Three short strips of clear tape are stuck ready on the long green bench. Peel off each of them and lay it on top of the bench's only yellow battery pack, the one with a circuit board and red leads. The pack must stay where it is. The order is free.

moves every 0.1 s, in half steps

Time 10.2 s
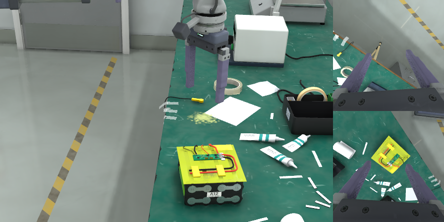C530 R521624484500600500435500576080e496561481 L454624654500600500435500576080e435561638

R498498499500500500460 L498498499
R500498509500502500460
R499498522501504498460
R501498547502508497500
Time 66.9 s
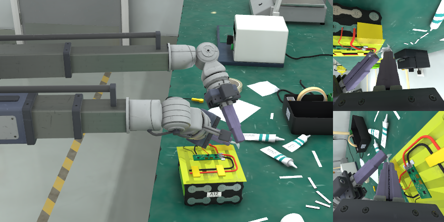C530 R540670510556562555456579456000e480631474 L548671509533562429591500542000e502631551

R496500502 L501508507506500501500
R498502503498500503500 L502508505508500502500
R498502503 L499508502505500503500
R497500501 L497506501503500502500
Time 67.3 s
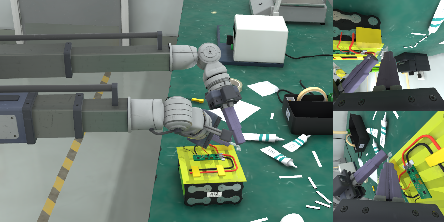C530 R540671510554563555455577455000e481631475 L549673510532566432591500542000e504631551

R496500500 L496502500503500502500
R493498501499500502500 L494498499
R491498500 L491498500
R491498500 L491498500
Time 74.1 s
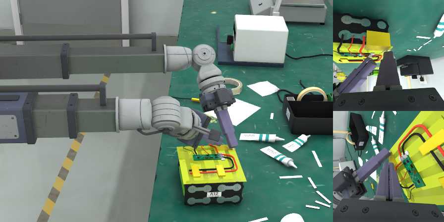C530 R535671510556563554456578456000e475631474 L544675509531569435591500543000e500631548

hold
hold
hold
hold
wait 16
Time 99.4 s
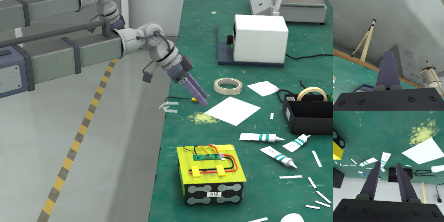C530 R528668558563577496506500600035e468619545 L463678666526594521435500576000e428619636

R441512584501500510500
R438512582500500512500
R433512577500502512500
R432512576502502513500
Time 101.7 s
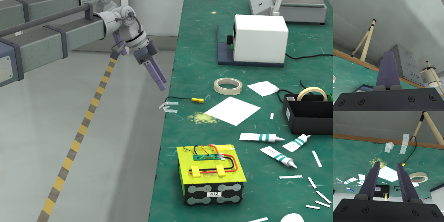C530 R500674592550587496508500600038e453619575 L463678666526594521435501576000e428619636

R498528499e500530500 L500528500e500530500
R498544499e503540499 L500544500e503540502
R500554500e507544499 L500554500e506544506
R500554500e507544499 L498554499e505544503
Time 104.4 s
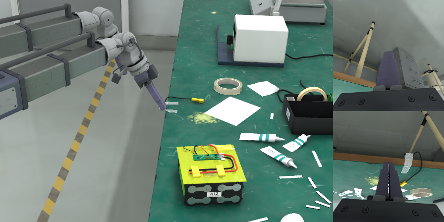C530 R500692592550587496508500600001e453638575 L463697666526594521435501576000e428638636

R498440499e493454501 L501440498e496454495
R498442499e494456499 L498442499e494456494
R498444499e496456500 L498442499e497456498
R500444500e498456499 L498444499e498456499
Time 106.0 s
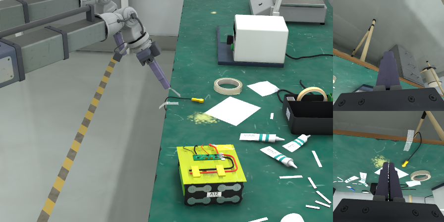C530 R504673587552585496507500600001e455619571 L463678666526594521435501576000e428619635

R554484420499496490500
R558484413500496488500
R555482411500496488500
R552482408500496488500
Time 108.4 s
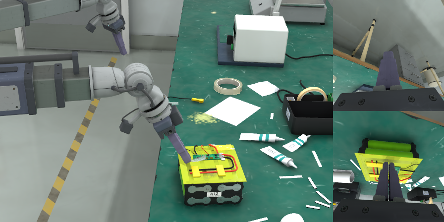C530 R514674494546589505491500600001e461619486 L463678665526594521435500576000e428619636

R494504499499500506500
R497500501
hold
hold
hold
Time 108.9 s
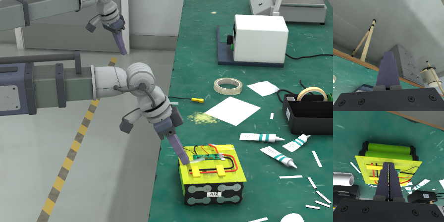C530 R513675494544590504491500600001e461619486 L463678665526594521435500576000e428619636

R502498501
R503498502500500500512
R503498502
hold
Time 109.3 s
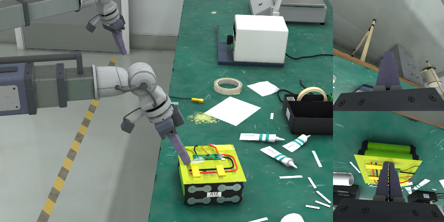C530 R514675494544590504491500600006e462619487 L463678665526594521435500576000e428619636

hold
hold
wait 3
R496498502
R494498503499500497500
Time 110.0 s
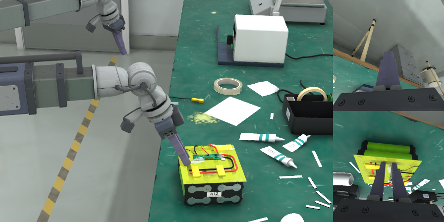C530 R514675494544590504491500600013e462619487 L463678665526594521435500576000e428619636

R493496505
R493496505
R494498503
hold
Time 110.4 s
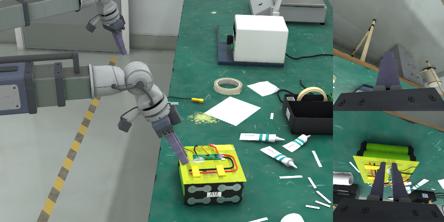C530 R513675495544589504491500600013e460619488 L463678665526594521435500576000e428619636

hold
hold
R503498499 L511496497501504498500
R506498497 L529494493505510496500
R505498496 L555490483508518491500
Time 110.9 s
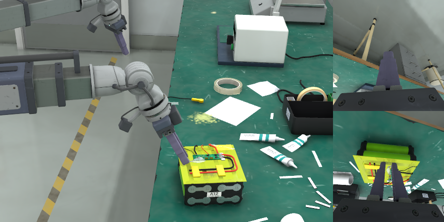C530 R513675495544589504491500600013e461619487 L466677665528594522438500579000e430619635

L578484473510526487500
L592480463512530484500
R500498500502500501500 L596478456510530483500
L597476447508532482500
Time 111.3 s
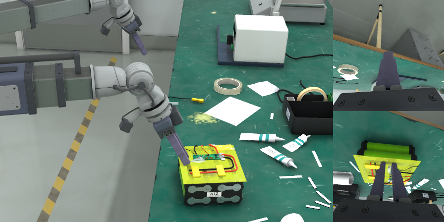C530 R513675494544590504491500600013e461619487 L485674657543588521456500590000e439619629

L594474443506532481500
L590472438506530481500
L587472432505530480500
L580474428503530483500
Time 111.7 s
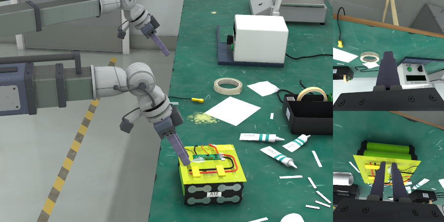C530 R514675494544590504491499600013e461619487 L505669644559580513478500598000e448619622

L571480423502530488500
L561486413500532491500
L554492404500534496500
L548496399499536497500
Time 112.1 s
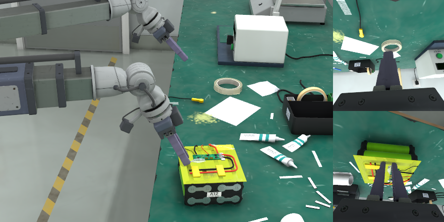C530 R514675494544590504491499600013e461619487 L520666625565576499502500600000e457619613

L543498396500536500500
L538498393500538500500
L532498394500538500500
L528498394499536502500
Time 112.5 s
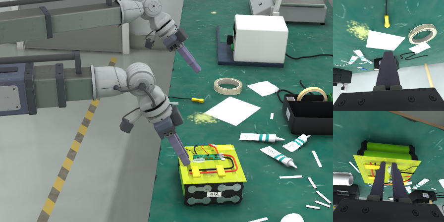C530 R514675494544590504491499600013e461619487 L528667602562576482529499596000e467619603

L525498390499538502500
L521498390500538500500
L516498390500538500500
L513498392500536500500
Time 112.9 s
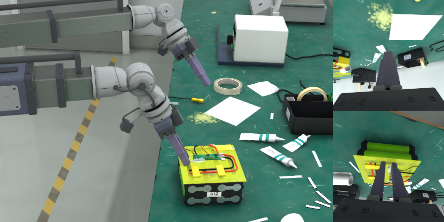C530 R514675494544590504491499600013e461619487 L533667578554576465555500584000e476619591

L509498395500536500500
L503498394500538500500
L500498394500540500500
L496498397499538502500
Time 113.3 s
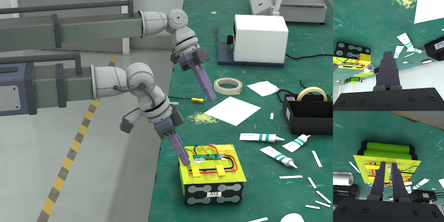C530 R514675494544590504491499600013e461619487 L535667555542577451576499565000e484619579

L493498399499538502500
L490498400500538500500
L487496405500536500500
L483496408500536500500
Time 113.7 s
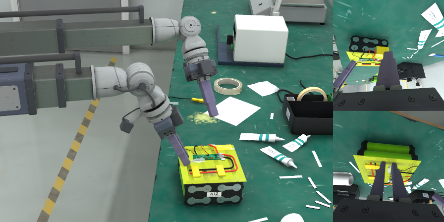C530 R514675494544590504491499600013e461619487 L533667533526577442591500541000e492619565

L480498409500538500500
L478498412500538500500
L475498415500536500500
L472498415500536500500
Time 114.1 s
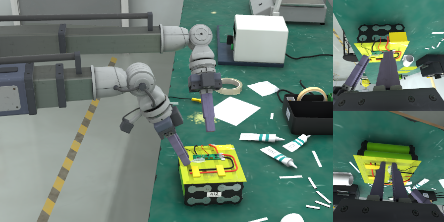C530 R514675494544590504491499600013e461619487 L529667513509577437599500514000e498619550

L474500421502536501500
L477504434506528501500
L479510447510520499500
L482516462514510499500
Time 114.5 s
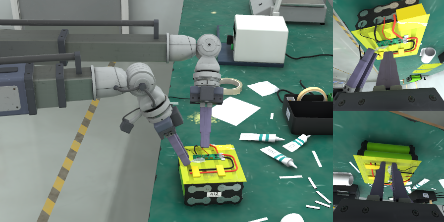C530 R514675494544590504491499600013e461619487 L524669498496580440600500493000e501619536

L486518472516504500500
L492514482514500499500
L496508491510498499500
L498502496
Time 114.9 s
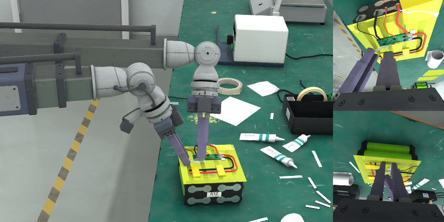C530 R514675494544590505491499600013e461619487 L522673493496586449600500492000e500619527

hold
hold
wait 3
R496496502
hold
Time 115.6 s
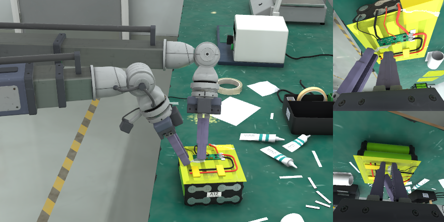C530 R513675494544590505491499600013e461619487 L522673493496586449600500492000e500619526

hold
hold
L496498502501498498500
L495502504503492499500
R499496502 L494504506507488499500
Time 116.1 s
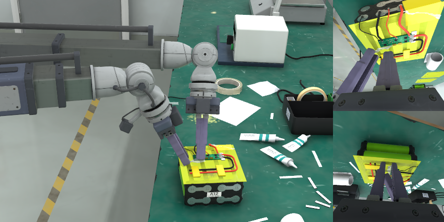C530 R513675494544590505491499600013e461619487 L522673494498587450600500496000e498619526

L497506505507488499500
L498504503507490499500
L498504503507494499500
L498504503507498499500
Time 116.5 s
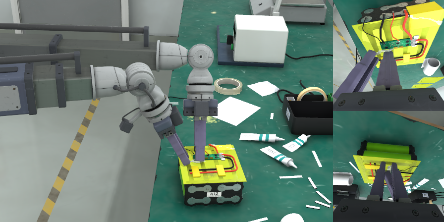C530 R513675495544590505491499600013e461619487 L522675494501589455600500502000e496619524

L499504502507500499500
L499504502507500499500
L497502501506500501500
L499496502500500500500
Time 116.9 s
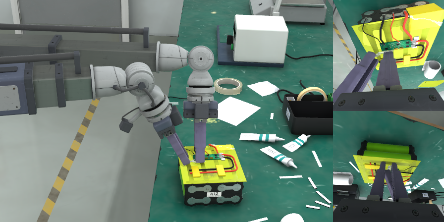C530 R513675495544589505491499600013e461619487 L522676494501591459600500502000e496619522

hold
hold
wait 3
R497498501 L497498501
R495496502498500499500 L497500501503500499500
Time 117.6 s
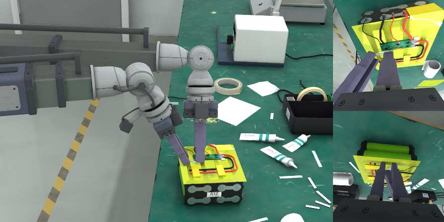C530 R513675494544590504491500600013e461619487 L522676494501591458600500502000e496619522

R492496502
R486498504 L497500501502500501500
R485498503
R482496504501500498500
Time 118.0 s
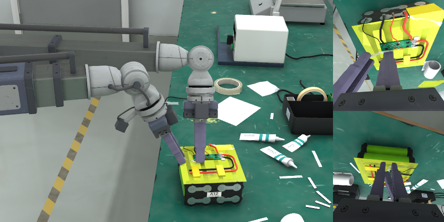C530 R511675495545589504491500600013e458619488 L522676494501591459600500502000e496619522

R483496502
R485498503
R490498501
R497498501498500499500
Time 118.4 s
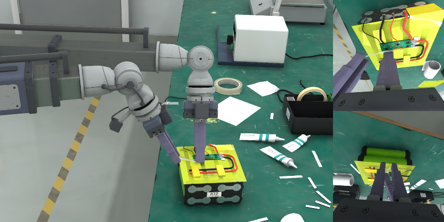C530 R508675495546589504491500600013e455619487 L522676494501591459600500502000e496619522

hold
R499498502500500500500
hold
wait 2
L497494501495500502500
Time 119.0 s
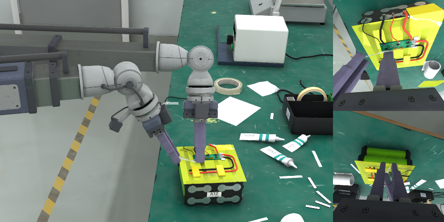C530 R508674495546589504491500600013e455619488 L522676494501591459600500502000e496619522

L499488502487500502500
L504476509479500500500
L508466523470498499500
R497494501501500498500 L512460539470492499500
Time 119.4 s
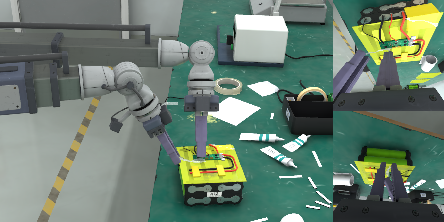C530 R508675495546589504491500600013e455619488 L523672497501584446600500503000e497619531

R497492501501500494500 L518464554473488499500
R496486500501500489500 L521476569485478498500
R497482501501500487487 L523488582494468499500
R500480500502500485500 L522494591498464499500
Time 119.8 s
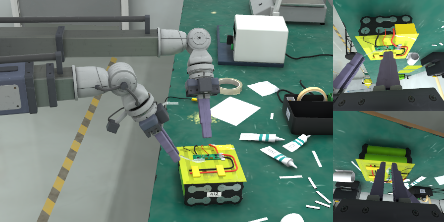C530 R508673495552585505491500600013e451619487 L527667511511577437598501518000e495619548

R507480499502500485500 L522496595498464499500
R516484500501500489500 L519498596500462500500
R524488498499500493500 L515498596500462500500
R533494498 L513498599501464498500
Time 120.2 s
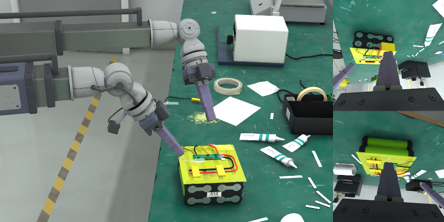C530 R511670495558581506491500600000e450619486 L532667531528577442589501545000e489619563

R538498498500500500500 L510498600501464498500
R537506500501500507500 L506498600500464500500
R532512500499500511500 L502496602500464500500
R525516500498500515500 L500496606501464498500
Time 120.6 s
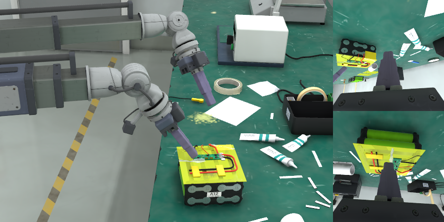C530 R519671494555583505491500600000e460619486 L534667554543576452574501567000e482619577

R516518500499500518500 L496496605501466498500
R507516499499500518500 L491496605500466500500
R498512499498500515500 L488498606500464500500
R491506500 L485498604500464500500
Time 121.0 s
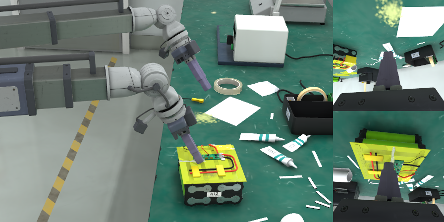C530 R522675494544590505491499600000e469619487 L532667577554576465554500584000e474619590

R487500499 L479496606501466498500
R481498501499500502500 L475496605501466498500
R479498500 L471498603500466500500
R481498501 L470498602500466500500
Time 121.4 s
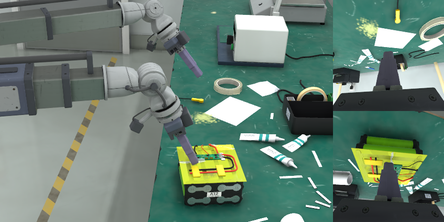C530 R518676494542590504491500600000e467619487 L527667599562576480530500595000e466619602

R480498503 L467496603501466498500
R481496505 L463496598501466498500
R482496508 L457498597502468501500
R484498507 L450504593500468504500
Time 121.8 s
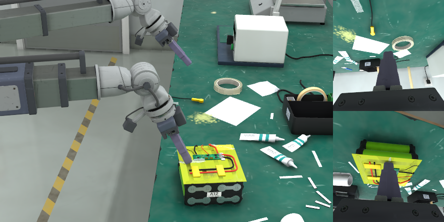C530 R514676495543590504491500600000e463619488 L519666621565576496506500600000e457619612

R484498507 L442508591501468507500
R484496505 L434512584501470510500
R485496503501500498500 L426516582499470513500
R486490501501500494500 L421516579497468514500
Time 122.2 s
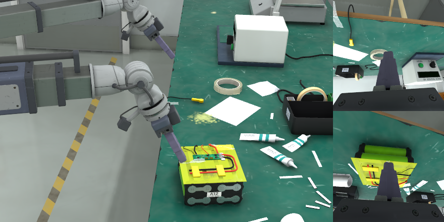C530 R511675496543590504491500600000e460619488 L505669640558581511482500598000e448619620

R487484499501500487500 L420516572497468514500
R488474500501500478500 L417516566497470514500
R493468501503500474500 L413514564497470514500
R497476501503500483500 L412514558495470513500
